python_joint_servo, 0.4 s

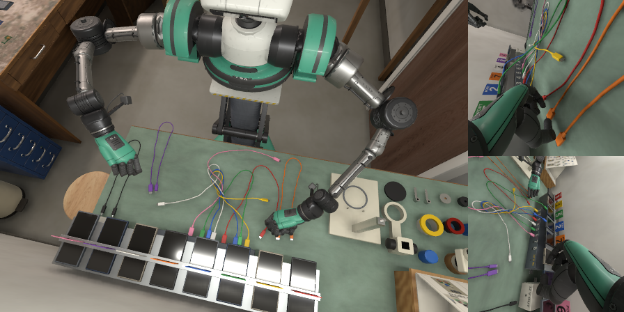R joints 57 83 -42 119 94 -58 -40, 479 -285 236, 34 -16 -93, 42 91 0, 12, tips 17 28 106, 17 66 108, 6 43 74, -10 41 66, -21 39 60. L joints 64 65 -84 96 110 -25 -94, 536 221 13, 56 -1 -83, -1 100 -3, 13, tips 17 -27 106, 17 -66 108, 6 -44 74, -10 -40 66, -21 -39 60. Torso joints 263. Base. Camera 672 90 909, -41 -9 -91, -20 98 0
right.servo_j([0.995, 1.454, -0.740, 2.071, 1.647, -1.005, -0.691])
right.gripper.move(0.012)
right.move_thumb(0.017, 0.028, 0.106)
right.move_index(0.017, 0.066, 0.108)
right.move_middle(0.006, 0.043, 0.074)
right.move_ring(-0.010, 0.041, 0.066)
right.move_little(-0.021, 0.039, 0.060)
left.servo_j([1.121, 1.132, -1.470, 1.680, 1.926, -0.437, -1.648])
left.gripper.move(0.013)
left.move_thumb(0.017, -0.027, 0.106)
left.move_index(0.017, -0.066, 0.108)
left.move_middle(0.006, -0.044, 0.074)
left.move_ring(-0.010, -0.040, 0.066)
left.move_little(-0.021, -0.039, 0.060)
torso.move(0.263)
base.move(0.000, 0.000, 0.000)

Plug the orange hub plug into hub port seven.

right.servo_j([0.995, 1.452, -0.740, 2.070, 1.646, -1.006, -0.690])
right.move_index(0.017, 0.067, 0.107)
right.move_ring(-0.010, 0.041, 0.065)
left.servo_j([1.082, 1.107, -1.457, 1.643, 1.949, -0.423, -1.696])
left.gripper.move(0.014)
left.move_thumb(0.017, -0.026, 0.106)
left.move_index(0.017, -0.067, 0.108)
left.move_middle(0.006, -0.044, 0.075)
left.move_ring(-0.010, -0.041, 0.066)
